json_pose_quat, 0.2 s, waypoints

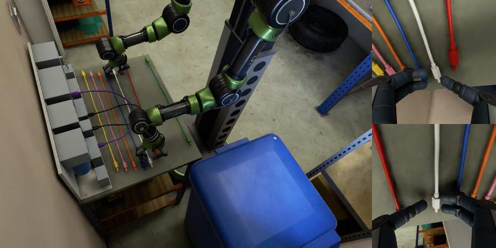R 429 -286 11, 13 -21 -97, 99 5 12, 22, tips 0 -20 130, 12 19 131, -12 19 131. L 448 248 27, 20 16 -97, -91 40 -12, 22, tips 0 20 130, 12 -19 130, -12 -19 131. Base. Camera 640 678 1084, -33 -42 -84, -89 43 14
{"right": {"position": [0.429, -0.286, 0.011], "rotation": [0.124, 0.687, 0.715, -0.031], "gripper": 0.022, "thumb": [0.000, -0.020, 0.130], "index": [0.012, 0.019, 0.131], "middle": [-0.012, 0.019, 0.131]}, "left": {"position": [0.448, 0.248, 0.027], "rotation": [0.126, -0.547, 0.827, 0.010], "gripper": 0.022, "thumb": [0.000, 0.020, 0.130], "index": [0.012, -0.019, 0.130], "middle": [-0.012, -0.019, 0.131]}, "base": [0.000, 0.000, 0.000]}

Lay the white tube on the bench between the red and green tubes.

{"right": {"position": [0.428, -0.286, 0.006], "rotation": [0.110, 0.687, 0.717, -0.041]}, "left": {"position": [0.447, 0.246, 0.008], "rotation": [0.118, -0.528, 0.841, 0.017], "middle": [-0.012, -0.019, 0.130]}}
